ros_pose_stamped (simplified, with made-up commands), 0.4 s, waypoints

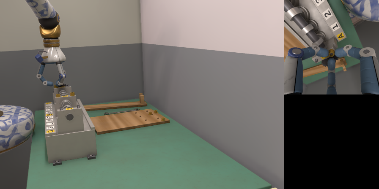R 318 132 153, -1 0 -100, -46 89 1, 17, tips 0 -16 132, 15 8 132, -15 8 132. Base. Camera 306 -1027 353, 29 93 -22, 95 -30 -4
pose: {position: {x: 0.3176, y: 0.1319, z: 0.1535}, orientation: {x: 0.237, y: -0.971, z: -0.002, w: 0.004}}
gripper: {position: 0.0173}
thumb: {thumb_x: 0.0000, thumb_y: -0.0165, thumb_z: 0.1320}
index: {index_x: 0.0146, index_y: 0.0082, index_z: 0.1323}
middle: {middle_x: -0.0146, middle_y: 0.0082, middle_z: 0.1323}
base: {forward: 0.0000, left: 0.0000, turn_left: 0.000}

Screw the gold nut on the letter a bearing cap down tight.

pose: {position: {x: 0.3176, y: 0.1315, z: 0.1532}, orientation: {x: 0.615, y: -0.789, z: -0.001, w: 0.004}}
gripper: {position: 0.0145}
thumb: {thumb_x: 0.0000, thumb_y: -0.0145, thumb_z: 0.1320}
index: {index_x: 0.0126, index_y: 0.0071, index_z: 0.1322}
middle: {middle_x: -0.0126, middle_y: 0.0072, middle_z: 0.1323}
